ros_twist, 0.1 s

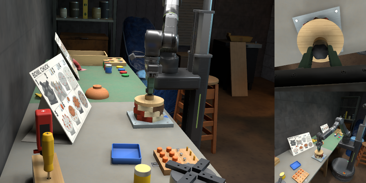R 320 599 148, 0 0 -100, -13 -99 0, 33. Base. Camera 659 1884 527, -21 -94 -28, -98 20 5

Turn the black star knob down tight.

twist: {linear: {x: 0.000, y: 0.000, z: 0.000}, angular: {x: 0.01, y: 0.04, z: -2.04}}
gripper: {position: 0.000}
cmd_vel: {linear: {x: 0.000, y: 0.000}, angular: {z: 0.00}}
